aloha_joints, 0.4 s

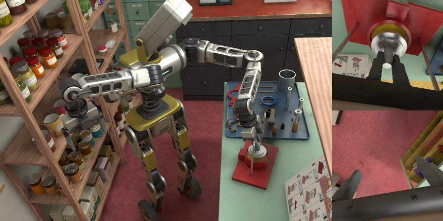R joints 122 -16 74 102 53 105 84, 282 -436 1271, 0 0 -100, 0 100 0, 110. L joints 87 30 -92 90 -113 85 -93, 543 151 1006, 30 16 -94, -45 89 0, 18. Torso joints 481. Base. Camera 1108 -613 2031, -65 39 -65, 60 79 -11
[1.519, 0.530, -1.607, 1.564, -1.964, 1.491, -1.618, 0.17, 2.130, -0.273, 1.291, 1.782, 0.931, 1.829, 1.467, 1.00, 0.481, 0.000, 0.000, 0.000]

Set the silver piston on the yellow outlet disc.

[1.488, 0.527, -1.624, 1.554, -1.993, 1.458, -1.608, 0.09, 2.131, -0.273, 1.291, 1.782, 0.931, 1.828, 1.466, 1.00, 0.482, 0.000, 0.000, 0.000]
